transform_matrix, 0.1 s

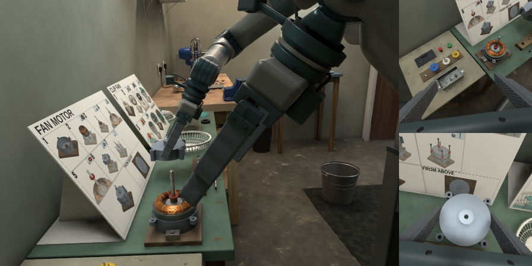R 559 -301 89, 49 -9 -87, -18 -98 0, 105. L 520 215 235, 45 -36 -82, -63 -78 0, 128. Base. Camera 603 570 403, -16 -94 -30, -98 18 -5
right matrix: 0.856 -0.175 0.487 0.559 -0.153 -0.985 -0.086 -0.301 0.495 -0.001 -0.869 0.089; gripper: 0.105
left matrix: 0.634 -0.631 0.448 0.520 -0.518 -0.776 -0.360 0.215 0.575 -0.004 -0.818 0.235; gripper: 0.128
base: 0.000 0.000 0.000

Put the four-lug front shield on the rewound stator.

right matrix: 0.855 -0.175 0.488 0.561 -0.152 -0.985 -0.087 -0.250 0.495 0.000 -0.869 0.130; gripper: 0.093
left matrix: 0.634 -0.631 0.447 0.520 -0.516 -0.776 -0.363 0.215 0.575 -0.001 -0.818 0.235
